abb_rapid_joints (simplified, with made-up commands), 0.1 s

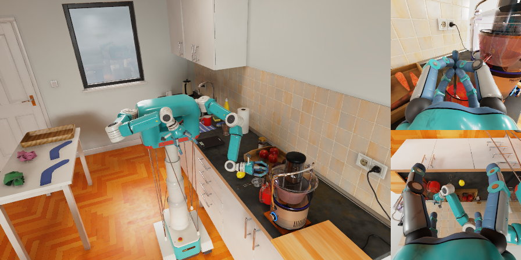R joints 90 39 -58 96 104 -80 -57, 433 -6 394, 1 43 -90, -70 65 31, 126, tips 0 -73 123, 72 0 123, 0 72 123, -72 0 123. L joints 82 34 -127 72 -156 95 99, 623 420 207, 63 78 5, 53 -47 71, 9, tips 0 10 121, 13 0 123, 0 -12 122, -8 0 120. Torso joints 608. Base. Camera 1600 -344 1046, -86 29 -43, 35 93 -6
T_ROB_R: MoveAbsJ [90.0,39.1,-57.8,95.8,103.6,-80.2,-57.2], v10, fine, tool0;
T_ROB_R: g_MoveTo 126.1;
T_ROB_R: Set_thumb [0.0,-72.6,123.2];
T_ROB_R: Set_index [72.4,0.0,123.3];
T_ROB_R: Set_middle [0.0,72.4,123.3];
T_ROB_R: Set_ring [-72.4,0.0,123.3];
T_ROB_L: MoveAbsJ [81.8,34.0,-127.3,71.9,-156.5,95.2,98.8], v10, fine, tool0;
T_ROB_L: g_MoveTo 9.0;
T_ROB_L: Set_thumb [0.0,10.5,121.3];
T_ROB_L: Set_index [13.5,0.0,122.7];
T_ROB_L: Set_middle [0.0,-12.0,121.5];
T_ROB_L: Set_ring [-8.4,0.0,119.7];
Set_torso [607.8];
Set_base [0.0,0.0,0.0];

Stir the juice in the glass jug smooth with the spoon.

T_ROB_L: g_MoveTo 0.0;
T_ROB_L: Set_thumb [0.0,-1.6,114.4];
T_ROB_L: Set_index [-7.5,0.0,108.7];
T_ROB_L: Set_middle [0.0,6.9,109.4];
T_ROB_L: Set_ring [8.0,0.0,109.5];
